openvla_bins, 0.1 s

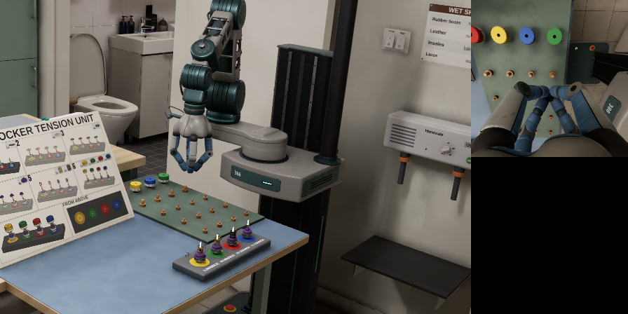R -132 25 1921, -9 95 30, 99 4 16, 11, tips 0 -14 157, 14 0 158, 0 16 157, -16 0 158. Base. Camera 722, 9 -95 -31

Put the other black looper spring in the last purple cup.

137 130 112 128 128 127 0 128 128 128 128 128 128 128 128 128 128 128 128 128 128 128
